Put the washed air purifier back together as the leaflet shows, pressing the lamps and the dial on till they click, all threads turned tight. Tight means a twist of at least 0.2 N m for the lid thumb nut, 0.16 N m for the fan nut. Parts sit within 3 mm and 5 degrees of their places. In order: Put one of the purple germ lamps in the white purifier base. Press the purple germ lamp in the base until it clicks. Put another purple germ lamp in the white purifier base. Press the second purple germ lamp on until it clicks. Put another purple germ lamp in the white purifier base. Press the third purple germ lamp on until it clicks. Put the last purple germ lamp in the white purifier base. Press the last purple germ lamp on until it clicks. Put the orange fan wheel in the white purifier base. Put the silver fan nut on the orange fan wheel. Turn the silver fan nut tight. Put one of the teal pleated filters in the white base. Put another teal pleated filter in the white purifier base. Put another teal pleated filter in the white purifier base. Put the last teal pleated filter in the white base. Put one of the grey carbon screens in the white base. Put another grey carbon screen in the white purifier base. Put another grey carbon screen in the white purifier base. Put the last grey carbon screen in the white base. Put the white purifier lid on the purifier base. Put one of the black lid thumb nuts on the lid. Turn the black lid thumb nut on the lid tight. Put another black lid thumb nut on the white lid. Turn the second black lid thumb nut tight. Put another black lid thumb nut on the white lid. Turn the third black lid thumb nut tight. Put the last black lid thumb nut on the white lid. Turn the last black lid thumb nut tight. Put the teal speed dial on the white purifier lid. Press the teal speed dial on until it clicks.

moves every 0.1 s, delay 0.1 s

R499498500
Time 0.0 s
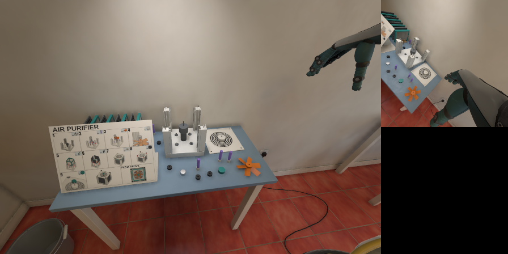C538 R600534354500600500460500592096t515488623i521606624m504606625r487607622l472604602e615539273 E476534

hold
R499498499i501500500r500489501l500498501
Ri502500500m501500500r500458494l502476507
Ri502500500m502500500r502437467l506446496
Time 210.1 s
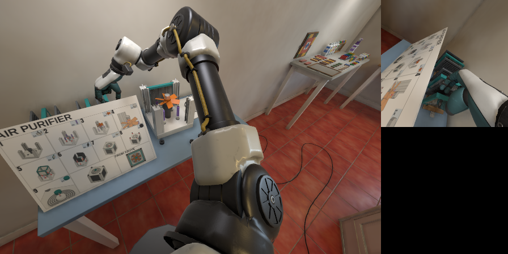C545 R423598379499600500408499460022t515528624i524566625m506565625r490540566l479539560e501523344 E436542

B502501502
B509504507
B519507514
B528511521
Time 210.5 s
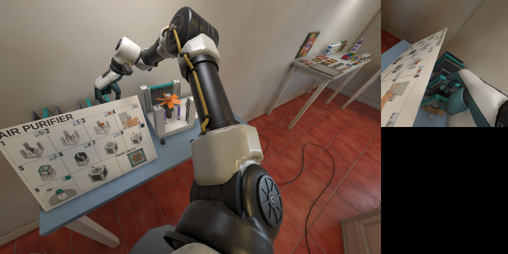C545 R423598379499600500408499460022t515528624i524566625m506565625r490540566l479539560e500523344 E436542

B534514526
B538516529
B540517530
B539516530
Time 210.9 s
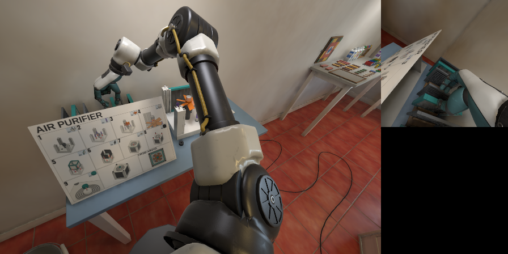C545 R423598379500600500408500460022t515528624i524566625m506565625r490540566l479539560e501523343 E436542

B534514527
B528512522
B520508516
B511504508
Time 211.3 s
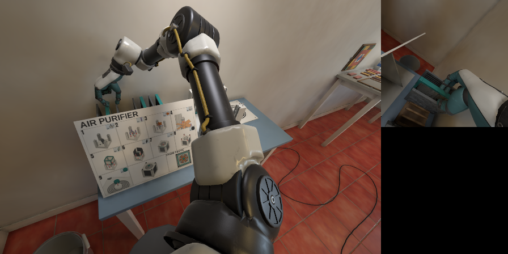C545 R424598379500600500408500460022t515528624i524566625m506565625r490540566l479539560e503523343 E436542

hold
hold
hold
hold
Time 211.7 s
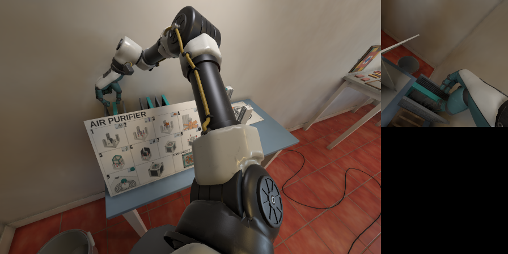C545 R424598379499600500408499460022t515528624i524566625m506565625r490540566l479539560e503523344 E436542

hold
hold
hold
hold
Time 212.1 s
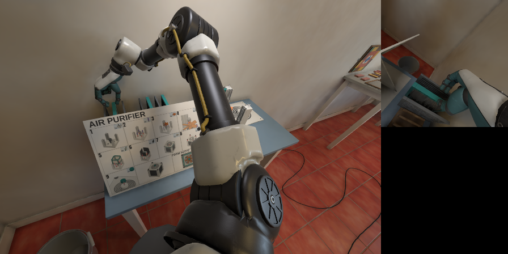C545 R423598379500600500408500460022t515528624i524566625m506565625r490540566l479539560e501523344 E436542

hold
hold
hold
hold
hold
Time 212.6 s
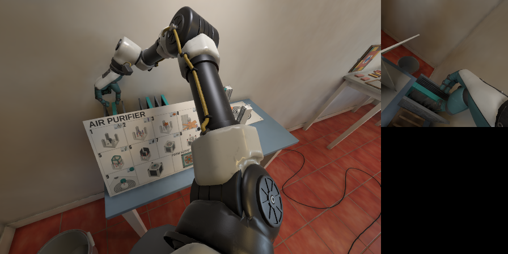C545 R423598379500600500408500460022t515528624i524566625m506565625r490540566l479539560e501523344 E436542

R500498499
hold
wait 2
R501504498
R502510497
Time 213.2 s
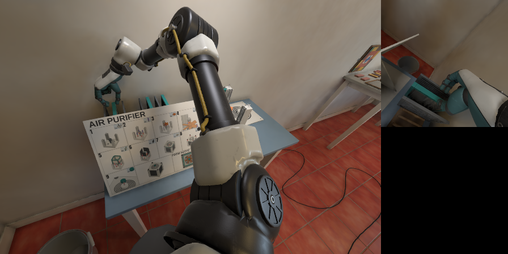C545 R423598380500600500408500460022t515528624i524566625m506565625r490540566l479539560e501523344 E436542

R502518497
R502522497
R502521498
R501514499
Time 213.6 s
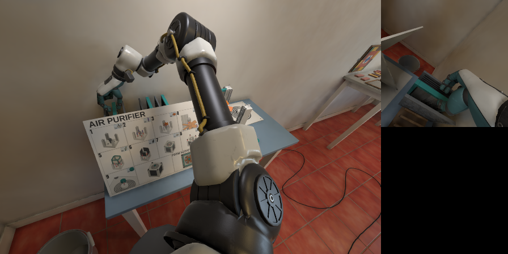C545 R423606379500600500408500460022t515528624i524566625m506565625r490540566l479539560e500526344 E436542

R500505498
R501500498
R501498498
hold
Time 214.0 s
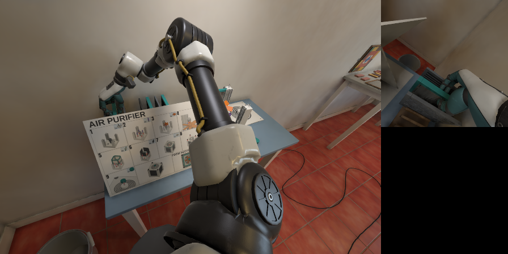C545 R424610379500600500408500460022t515528624i524566625m506565625r490540566l479539560e499528345 E436542

Rt500507500i498497500m498496500
Rt501515496i498493498m499493497
Rt502515496i499493498m499493497
Rt502516495i499493498m500493497
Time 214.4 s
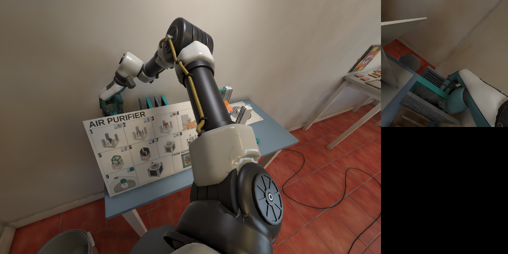C545 R424610379499600500408500460013t516534624i522563625m504562625r490540566l479539560e499528345 E436542

Rt502516494i499493498m500493497
Rt501516494m500493497
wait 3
Ri500492497
hold
hold
R501492499
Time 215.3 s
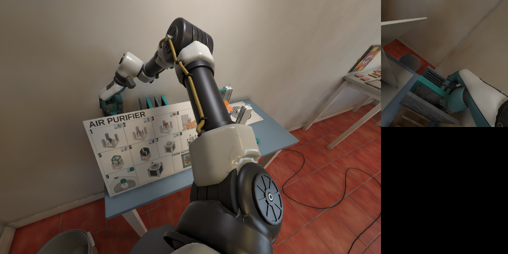C545 R424610379499600500408499460010t516537623i522562624m504562624r490540566l479539560e499528345 E436542

R501484499
R500472498500499500500
R500462498
R500454497500498499500
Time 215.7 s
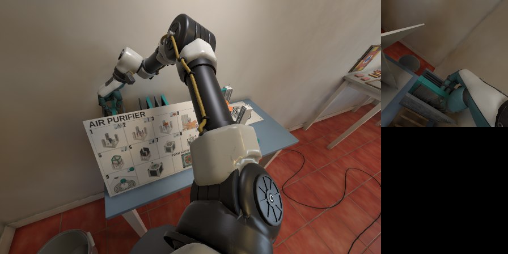C545 R424605379499600500409499459010t516537623i523562624m504562624r490540566l479539560e501525344 E436542

R500450496500497499500
R500447495500494500500
R501448493500492500500
R506450493500493500500
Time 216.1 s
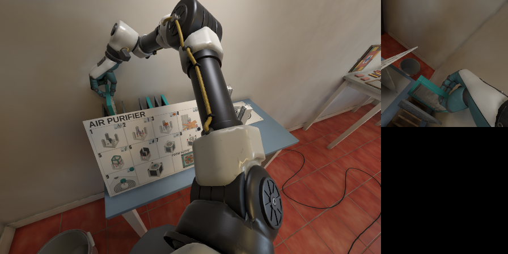C545 R423584378500600500411500455010t516537623i523562624m504562624r490540566l479539560e502518342 E436542

R512451495500495500500
R519451498499496501500
R523455500499496500500
R526460502499495500500
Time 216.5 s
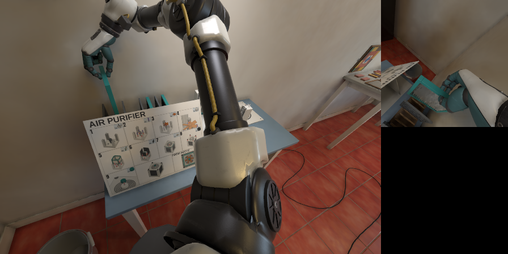C545 R428563377499600500415499447010t516537623i523562624m504562624r490540566l479539560e505512339 E436542

R526467502500495500500
R520477501500495500500
R512485500
R505493499500498500500
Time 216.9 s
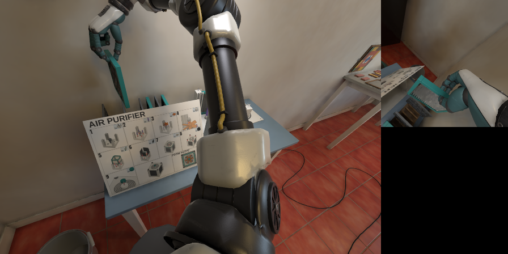C545 R438550378499600499419498441010t516537623i523562624m504562624r490540566l479539560e509510339 E436542

R502497498500499500500
hold
hold
hold
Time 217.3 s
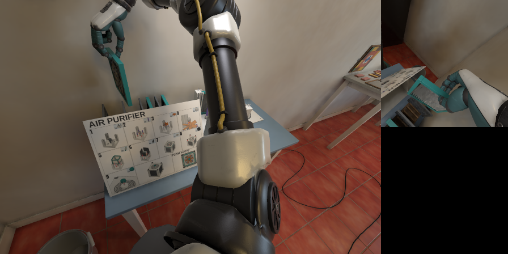C545 R439548379499600499420498440010t516537623i523562624m504562624r490540566l479539560e509510339 E436542

B498497498
B496493494
B493488490
B489483485
